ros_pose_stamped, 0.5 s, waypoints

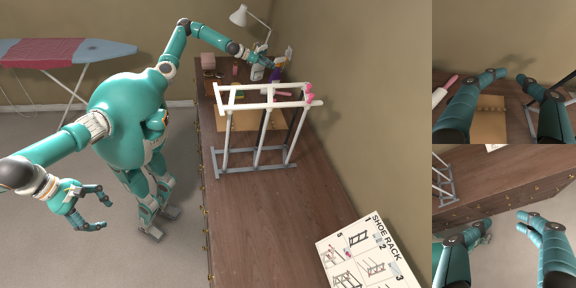R 363 -512 446, 49 31 -81, 35 -93 -13, 42, tips 0 -30 146, 12 29 146, -12 29 146. L 474 618 376, 87 36 -34, 45 -86 24, 31, tips 0 30 146, 12 -3 145, -12 -33 146. Base. Camera 777 -698 1105, -29 63 -72, 89 46 4
right_pose: {position: {x: 0.3629, y: -0.5116, z: 0.4462}, orientation: {x: -0.940, y: -0.152, z: -0.281, w: 0.117}}
right_gripper: {position: 0.0418}
right_thumb: {thumb_x: 0.0000, thumb_y: -0.0300, thumb_z: 0.1457}
right_index: {index_x: 0.0115, index_y: 0.0288, index_z: 0.1464}
right_middle: {middle_x: -0.0115, middle_y: 0.0290, middle_z: 0.1464}
left_pose: {position: {x: 0.4738, y: 0.6177, z: 0.3763}, orientation: {x: -0.775, y: -0.264, z: -0.573, w: 0.038}}
left_gripper: {position: 0.0305}
left_thumb: {thumb_x: 0.0000, thumb_y: 0.0300, thumb_z: 0.1456}
left_index: {index_x: 0.0115, index_y: -0.0027, index_z: 0.1449}
left_middle: {middle_x: -0.0115, middle_y: -0.0325, middle_z: 0.1464}
base: {forward: 0.0000, left: 0.0000, turn_left: 0.000}

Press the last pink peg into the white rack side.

right_pose: {position: {x: 0.3632, y: -0.5115, z: 0.4461}, orientation: {x: -0.940, y: -0.152, z: -0.281, w: 0.117}}
right_gripper: {position: 0.0421}
right_thumb: {thumb_x: 0.0000, thumb_y: -0.0303, thumb_z: 0.1456}
right_index: {index_x: 0.0115, index_y: 0.0291, index_z: 0.1464}
right_middle: {middle_x: -0.0115, middle_y: 0.0289, middle_z: 0.1464}
left_pose: {position: {x: 0.4733, y: 0.7242, z: 0.2309}, orientation: {x: -0.695, y: -0.468, z: -0.508, w: 0.198}}
left_gripper: {position: 0.0303}
left_thumb: {thumb_x: 0.0000, thumb_y: 0.0306, thumb_z: 0.1451}
left_index: {index_x: 0.0115, index_y: -0.0029, index_z: 0.1449}
left_middle: {middle_x: -0.0115, middle_y: -0.0326, middle_z: 0.1464}
